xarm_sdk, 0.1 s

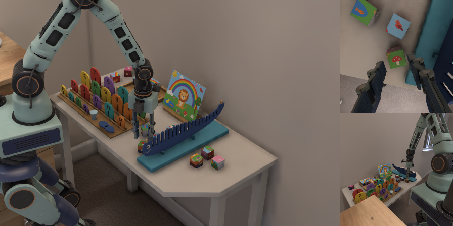R 403 -107 78, 0 1 -100, 68 -74 -1, 44. Base. Camera -292 -1671 1312, 38 74 -55, 89 -45 1
arm.set_servo_cartesian([403.4, -106.6, 77.6, -179.6, 0.0, 42.5])
arm.set_gripper_position(271)
base.move(0.0, 0.0, 0.0)

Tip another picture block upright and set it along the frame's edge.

arm.set_servo_cartesian([403.3, -107.0, 77.9, -179.6, 0.1, 42.5])
